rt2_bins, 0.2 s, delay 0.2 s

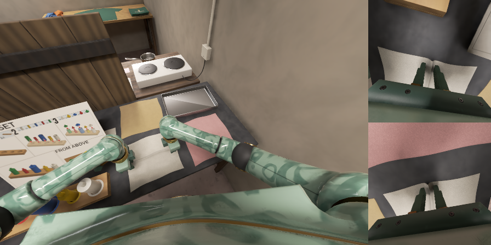R 389 26 14, 1 1 -100, -96 -29 -1, 21. L 322 235 14, 0 0 -100, 96 28 0, 22. Base. Head -6 55. Camera 121 -7 628, 57 -6 -82, -10 -99 0

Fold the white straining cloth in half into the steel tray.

0 128 129 130 128 128 128 218 128 127 130 128 128 128 219 128 128 128 128 128
